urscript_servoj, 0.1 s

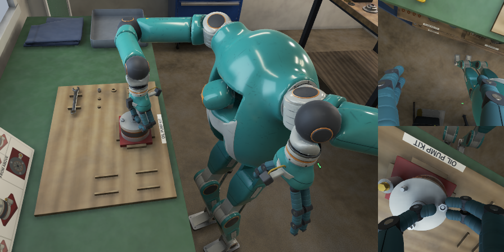R joints 81 51 -61 119 86 -96 -22, 383 -106 89, -1 1 -100, -26 97 1, 14, tips 0 -16 130, 12 15 130, -12 15 131. L joints 95 128 -61 134 -57 96 -59, 233 399 265, 1 0 -100, 0 -100 0, 126, tips 0 75 145, 12 -74 147, -12 -74 147. Torso joints 471. Base. Camera 602 619 822, -36 -62 -69, -90 43 7
servoj([1.4177, 0.8958, -1.0631, 2.0686, 1.5040, -1.6697, -0.3885]) # right
rq_move(227) # right
set_thumb([0.000, -0.016, 0.130]) # right
set_index([0.012, 0.015, 0.130]) # right
set_middle([-0.012, 0.015, 0.131]) # right
servoj([1.6556, 2.2421, -1.0616, 2.3307, -1.0000, 1.6824, -1.0223]) # left
rq_move(0) # left
set_thumb([0.000, 0.075, 0.145]) # left
set_index([0.012, -0.074, 0.147]) # left
set_middle([-0.012, -0.074, 0.147]) # left
set_torso([0.471])
set_base([0.000, 0.000, 0.0000])

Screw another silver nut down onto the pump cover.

servoj([1.4263, 0.8942, -1.0728, 2.0658, 1.5071, -1.6684, -0.8640]) # right
rq_move(228) # right
set_index([0.012, 0.015, 0.131]) # right
set_base([0.000, 0.000, -0.0001])
